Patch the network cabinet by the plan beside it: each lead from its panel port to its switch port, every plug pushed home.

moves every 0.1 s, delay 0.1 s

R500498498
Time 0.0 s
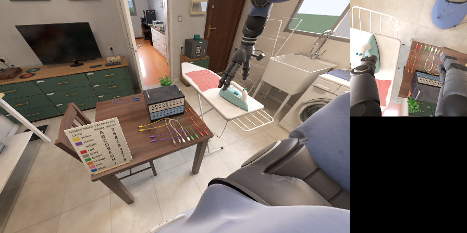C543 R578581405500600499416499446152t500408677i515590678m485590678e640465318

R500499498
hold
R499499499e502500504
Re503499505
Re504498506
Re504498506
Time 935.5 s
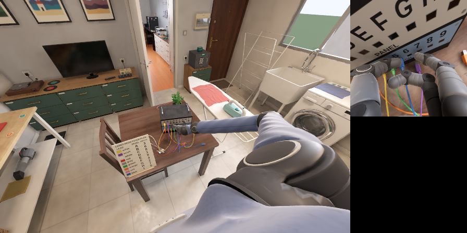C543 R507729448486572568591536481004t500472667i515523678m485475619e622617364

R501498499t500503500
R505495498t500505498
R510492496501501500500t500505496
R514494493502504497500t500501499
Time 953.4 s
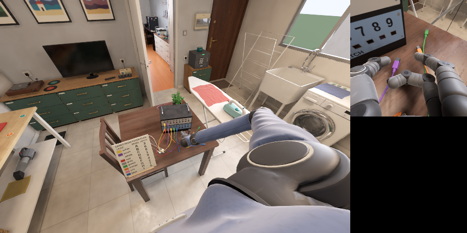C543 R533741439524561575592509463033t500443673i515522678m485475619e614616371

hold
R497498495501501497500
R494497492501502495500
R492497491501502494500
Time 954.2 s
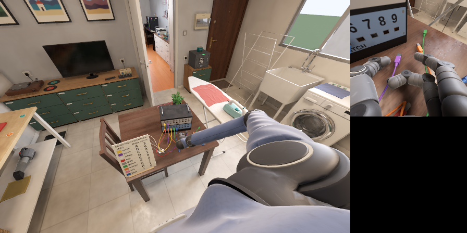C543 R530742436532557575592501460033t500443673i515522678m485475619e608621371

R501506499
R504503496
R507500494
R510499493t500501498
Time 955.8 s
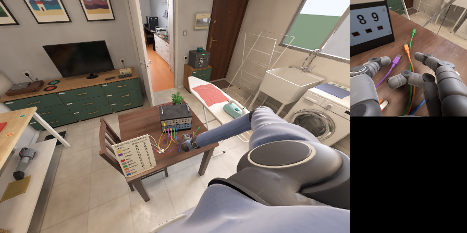C543 R540740431532557575592501460033t500443673i515522678m485475619e614614372

R498495499
hold
hold
R500498499
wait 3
R500484499
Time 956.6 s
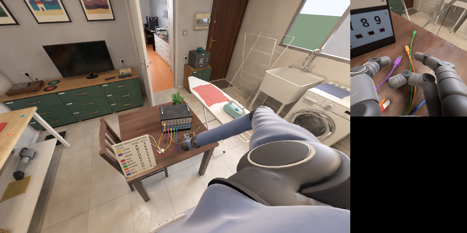C543 R539739431532557575592501460033t500443673i515522678m485475619e614614371

R500472499
R500476499
R500491498
hold
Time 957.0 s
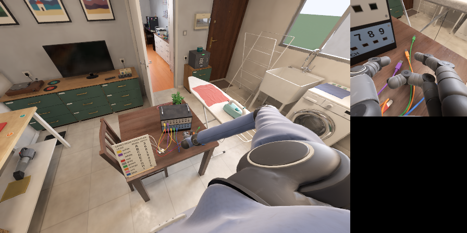C543 R539731431532557575592502460033t500443673i515522678m485475619e618612370

hold
hold
hold
Rt500513500i500513501m500504511
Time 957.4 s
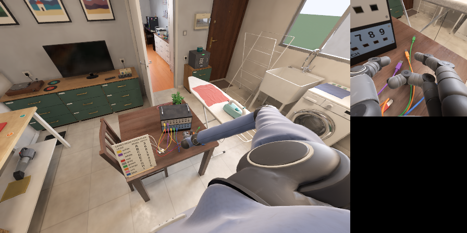C543 R539731431532557575592501460033t500443673i515522678m485475619e618612370

Rt500519500m500507513
Ri500513501m500507513
Rt500511499i500513500m500508513
Rt500506498i500513499m500509512
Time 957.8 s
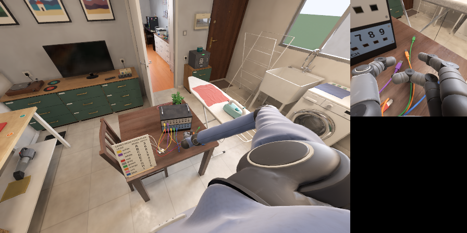C543 R539731431532557575592501460025t500460673i515535679m485481633e618612370

Rt500505498m500510512
Rt500504497m500511511
Rt500504498m500512511
Rt500504497m500512510
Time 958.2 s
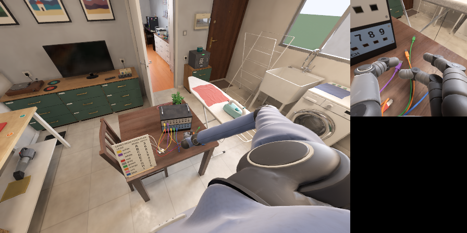C543 R539731431532557575592501460030t500467670i515546678m485493647e618612370

Rt500503498m500513510
Rt500502498m500514509
Rt500502498m500515508
Rt500492500m500493501
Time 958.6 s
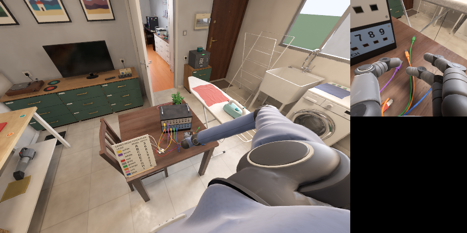C543 R539731431532557575592501460035t500470668i515547678m485509659e618612370

Rt500503499m500507505
Rt500503500m500516507
Rt500503502m500516507
Rt500494507m500517506
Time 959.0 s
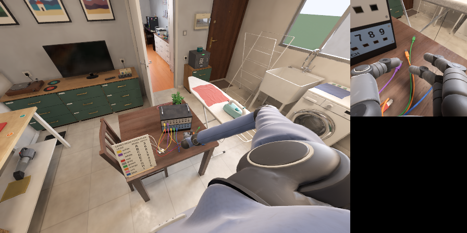C543 R539731431532557575592501460039t500471668i515547678m485519667e618612370

Rt500491507m500514504
Rt500491506m500512504
Rm500509503
Rm500506503
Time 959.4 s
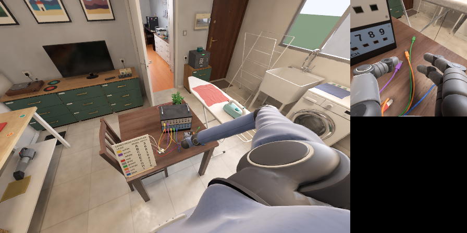C543 R539731431532557575592501460057t500461676i515547678m485535672e618612370

Rm500506503
Rm500505503
Rm500505503
Rm500505502
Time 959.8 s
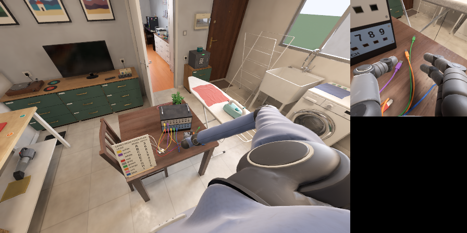C543 R539731431532557575592501460063t500460676i515547678m485544677e618612370

Rt500512500
Rt500514501m500502501
Rt500514501
Rt500513500
hold
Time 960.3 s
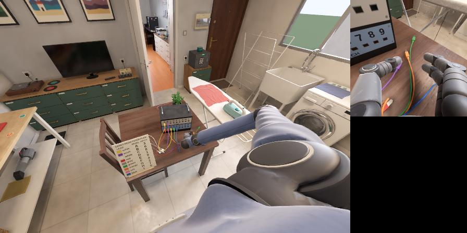C543 R539731431532557575592501460050t500474677i515547678m485547678e618612370

hold
hold
Rt500501500
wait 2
R498484498502502505500
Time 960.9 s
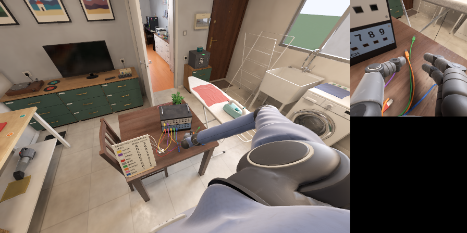C543 R539731431532557575592501460042t500482677i515547678m485547678e618612370

R497471498505505512500
R496471499507509519500
R495481498508511523500
R495488498509512525500e505490501
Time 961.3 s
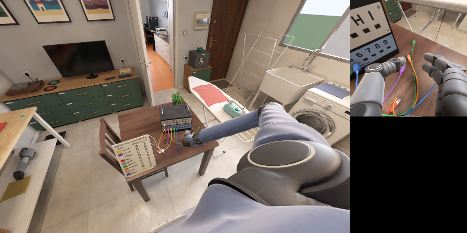C543 R538722431528558576585522452042t500482677i515547678m485547678e623606370

R495491499509512526500e503491502
R496493498508512527500e505494499
R496492499507512527500e506495498
R496494498506512526500e508500494
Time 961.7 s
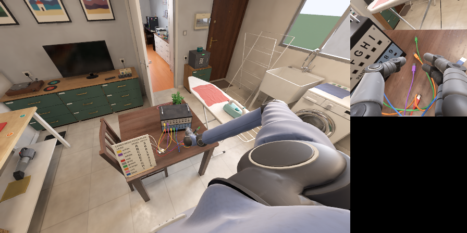C543 R536719431519559579559557443042t500482677i515547678m485547678e625603370

R495495497506512526500e509504491
R495496497505512527500e510506489
R496496497505512527500
R496497498504512527500
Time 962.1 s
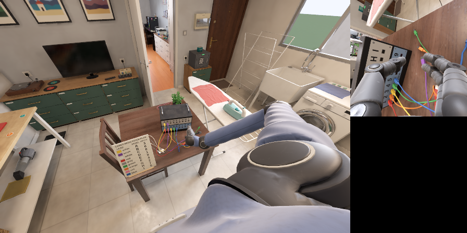C543 R533718430511559580521577440042t500482677i515547678m485547678e628604366

R496498498504512527500
R496498498503512527500
R496498498502512527500
R496498498501511527500
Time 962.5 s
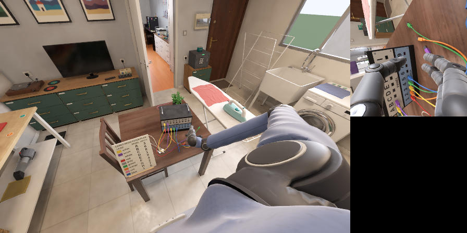C543 R531717430502559581478579443042t500482677i515547678m485547678e632606362

R496498498501511527500
R496499497500512527500
R495499497499512527500
R495499498498511527500
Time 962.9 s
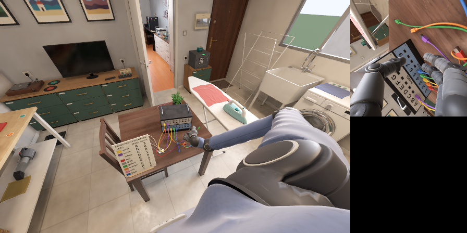C543 R530717430494558581439562451042t500482677i515547678m485547678e636607358

R496499498498511527500e507496495
R496499498497512527500
R496498499497512528500
R496499498496511527500
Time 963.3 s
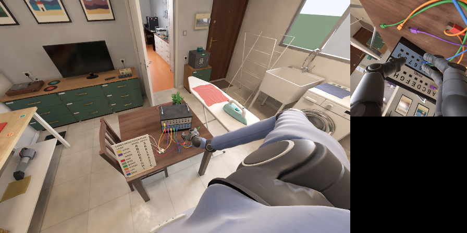C543 R527717430485557581413530462042t500482677i515547678m485547678e638606356

R496499498495511527500
R496499498495511527500
R496499498494511527500
R495499498493511527500
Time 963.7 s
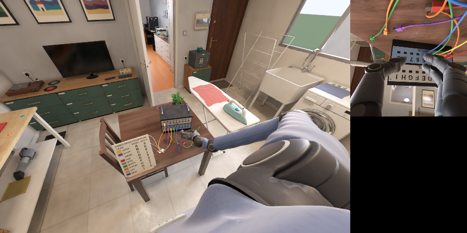C543 R526718429476555580403491478042t500482677i515547678m485547678e641606353

R495499498493511527500e504497498
R495499498492511527500
R495499498492511526500
R496499498491510526500
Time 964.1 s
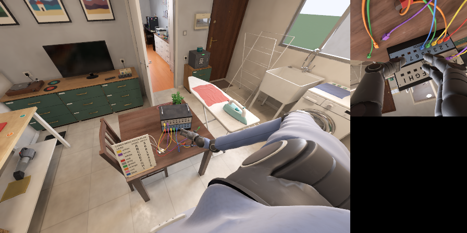C543 R523717429468554578412452497042t500482677i515547678m485547678e642606352

R496499498490510526500
R496498499490510526500
R496499498489510526500
R496500498489510526500
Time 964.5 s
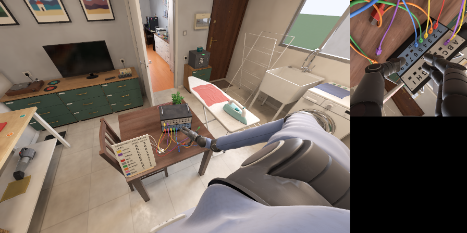C543 R521718429460551576438424518042t500482677i515547678m485547678e644606350

R495500499488510525500e501499499
R495500499487509525500
R495501499487509525500
R496503498487509525500
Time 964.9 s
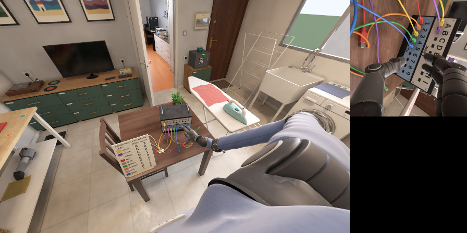C543 R519719429452549573473413541042t500482677i515547678m485547678e645606349

R495503498486509525500
R495503498485509524500
R495504498484508524500
R494505498484508524500e498507498
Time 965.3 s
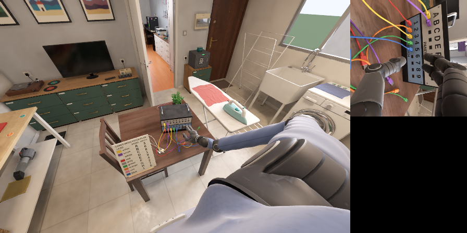C543 R517721428445546570511421560042t500482677i515547678m485547678e645609347

R493508499484508524500e496510498
R490513500484508522500
R487518502485507520500
R484523504491504513500
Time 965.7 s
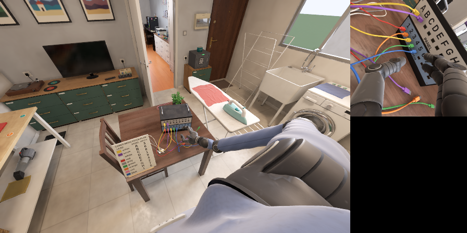C543 R513725429438542566542446574042t500482677i515547678m485547678e642616345

R484522506497501505500
R488514503
R495505501
hold
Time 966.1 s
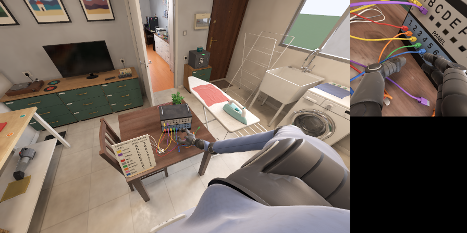C543 R508733431436541565547454575042t500482677i515547678m485547678e637624344

hold
hold
hold
R488497501
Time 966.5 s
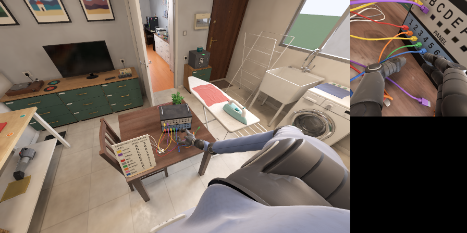C543 R508734431436541565547454575042t500482677i515547678m485547678e637624345

R478496502
R478499501
R486503499e491506505
R489505497e492506504
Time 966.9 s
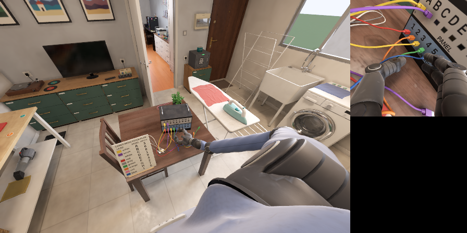C543 R501734432436541565547454575042t500482677i515547678m485547678e633627346

R491505498e493507501
R494503500e495506500
R497499503e497502501
R499498503e499500501
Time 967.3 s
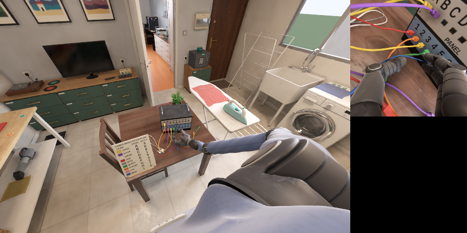C543 R498736432436541565547454575041t500483676i515547678m485547678e631629347

R499498504e499500501
R499498503e499500501
R499498502e499500501
R500498501
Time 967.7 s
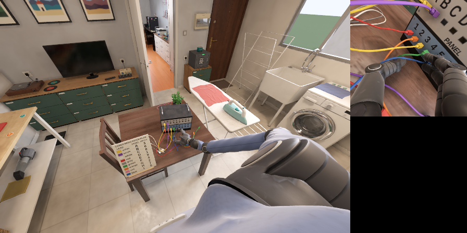C543 R497736434436541565547454575042t500482677i515547678m485547678e630629347

hold
R501498500
R501498500
R502498500m500502500
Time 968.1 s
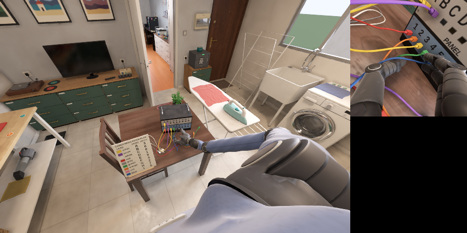C543 R498736434436541565547454575041t500482677i515547678m485546678e631629347

R502498500
R502498500m500504499
R501498501m500505499
R500498502m500506500
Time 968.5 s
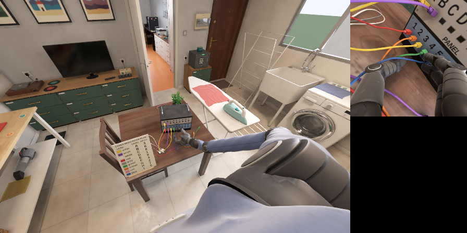C543 R498736435436541565547454575042t500482677i515547678m485547678e631629347

R499498502m500502501
R499498503i500500501m500501502
R498498503
R498498504499499500500m500502503
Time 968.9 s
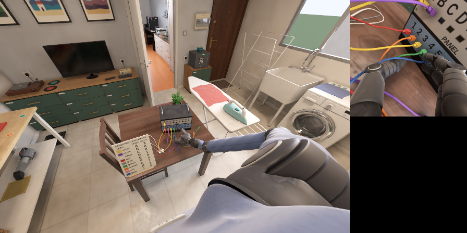C543 R498736436436541565547454575040t500482677i515545678m485545678e631629347

R498499504i500503501m500504502
R498499504i500504501m500507502
R498498504
R498497505
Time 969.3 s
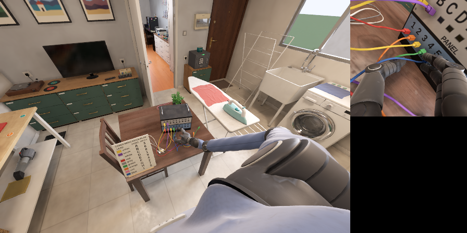C543 R498736436436541565547454575039t500482677i515544679m485543679e630629348

hold
R496497505
hold
R495498504500499500500
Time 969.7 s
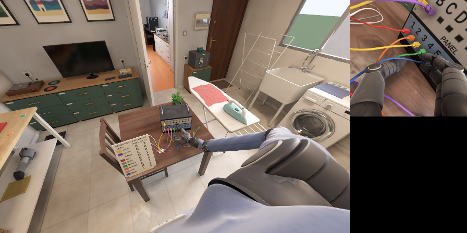C543 R498735437436541565547454575038t500482677i515544679m485541679e630629348

R495500504
R496500504
R497500504
R498500504i500502498m500509499
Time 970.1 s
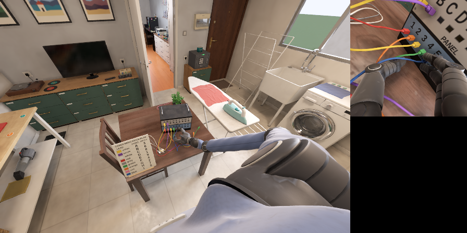C543 R498736437437541566547454575039t500482677i515545679m485542678e630630348

R498499504i500504497m500513498
Ri500505497
R498498503i500506498m500518500
Ri500506501m500516501
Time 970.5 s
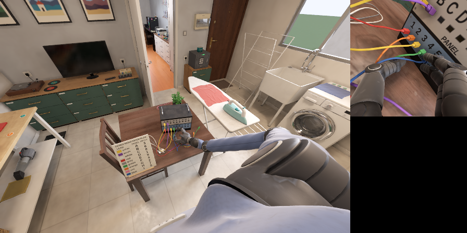C543 R498736437436541565547454575040t500482677i515546676m485543675e630629348

Ri500504503m500514502
R498497503
hold
R498498502
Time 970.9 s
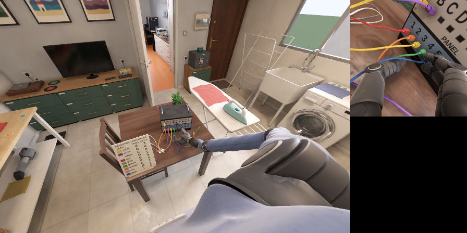C543 R498735437436541565547454575042t500482677i515547678m485547676e630629348

R499499493i500498500m500495501
R502498484i500495499
R510492484i500491498
R517487489i500494499m500491501
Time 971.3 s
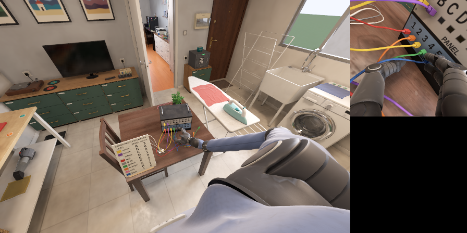C543 R499735433436542564547454576043t500482677i515547678m485549678e633628346

R521490493i500499500m500497500
R520499492i500503501m500499500
R513502493m500502500
R505500496
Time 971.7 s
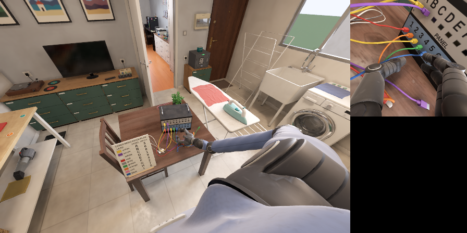C543 R507733431436542564546454576040t500482677i515545678m485545678e637623345

R501499498
hold
hold
R489498502
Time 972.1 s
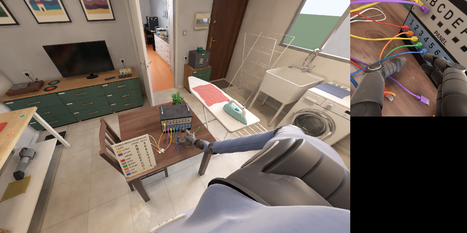C543 R508733430436541564546454576041t500482677i515546678m485546678e638623345

R480498505
R480500503
R487503500
R490505497e491508502
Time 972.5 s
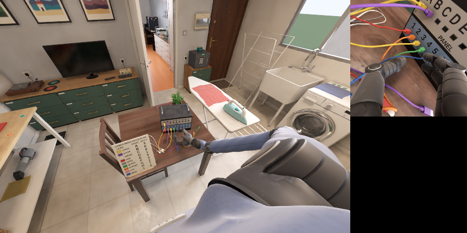C543 R501734432436541564546454576041t500482677i515546678m485546678e634627345

R490505497
R493503500
R497500503
R499498504
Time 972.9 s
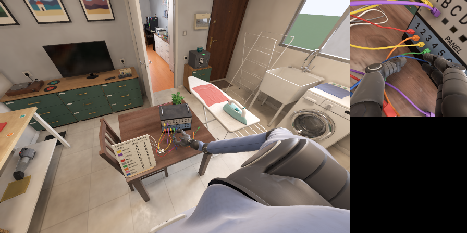C543 R498736432436541564546454576041t500482677i515546678m485546678e631629346

R499498504
R499498503
R500498502
R500498501
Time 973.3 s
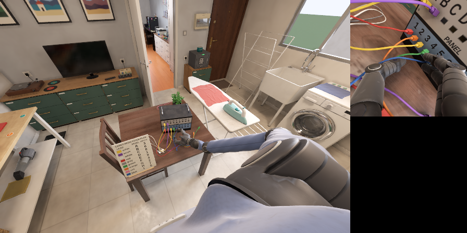C543 R498736434436541564547454576041t500482677i515546678m485546678e631630346

hold
R501498500
R502497500
R502497500
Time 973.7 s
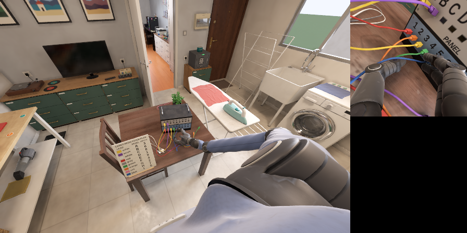C543 R499736434436541564547454576041t500482677i515546678m485546678e631629347

R501498500
R500498501
R499498502
R499498503i500502500
